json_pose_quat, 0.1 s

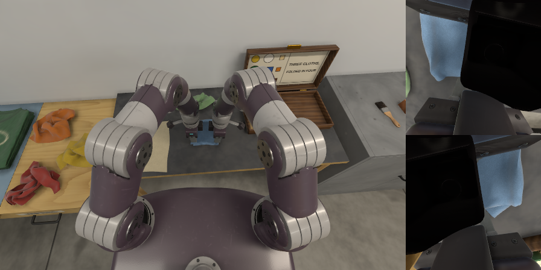R 452 -68 34, 1 3 -100, 100 -2 1, 28. L 455 42 34, 1 -4 -100, -100 2 -1, 30. Base. Head 0 60. Camera 9 0 830, 50 0 -87, 0 -100 0
{"right": {"position": [0.452, -0.068, 0.034], "rotation": [0.008, -0.715, -0.699, -0.015], "gripper": 0.028}, "left": {"position": [0.455, 0.042, 0.034], "rotation": [0.011, 0.699, -0.715, 0.018], "gripper": 0.030}, "base": [0.000, 0.000, 0.000], "head": [-0.001, 1.051]}

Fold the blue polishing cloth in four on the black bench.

{"right": {"position": [0.444, -0.068, 0.029], "rotation": [0.004, -0.718, -0.696, -0.013]}, "left": {"position": [0.447, 0.042, 0.029], "rotation": [0.010, 0.698, -0.715, 0.013]}}
